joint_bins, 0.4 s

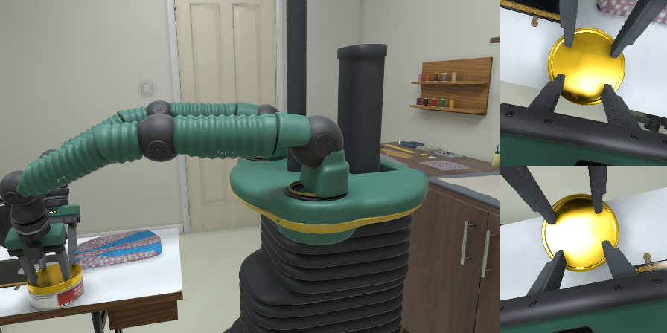R joints 9 79 34 44 -15 61 -84, 658 -73 76, 1 34 -94, 100 0 0, 59. L joints -3 80 22 37 -2 61 -82, 658 -2 76, 1 -35 -94, -100 0 -1, 60. Torso joints 654. Base. Camera 361 905 520, -22 -95 -23, -97 23 -3

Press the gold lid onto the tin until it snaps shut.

134 113 129 149 129 122 131 170 131 112 128 147 128 124 131 170 128 128 128 128
